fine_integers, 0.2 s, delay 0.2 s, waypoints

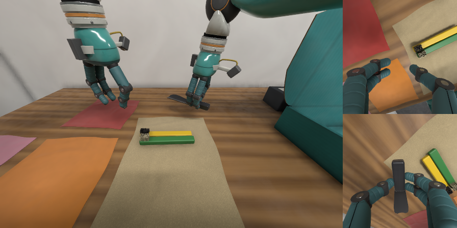R 534 -83 888, 8 10 -99, -81 59 0, 17, tips 0 -18 145, 12 16 146, -12 16 146. L 461 144 930, 8 0 -100, -48 -88 -4, 36, tips 0 27 145, 12 -26 146, -12 -26 147. Base. Head 0 33. Camera 197 0 1058, 84 0 -55, 0 -100 0
53421,-8316,88816,-13709,26967,819,1700,0,-1837,14497,1151,1565,14644,-1151,1580,14636,46093,14407,93005,-30182,7740,-1167,3630,0,2744,14528,1152,-2565,14645,-1152,-2627,14660,0,0,0,15,5777

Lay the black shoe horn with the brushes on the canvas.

47701,-5642,86934,-19413,23424,1173,288,0,-624,14032,1151,490,14253,-1152,602,14253,46064,14350,93016,-30151,7840,-1189,3621,0,2773,14527,1151,-2612,14637,-1152,-2674,14653,6,3,-8,29,5772
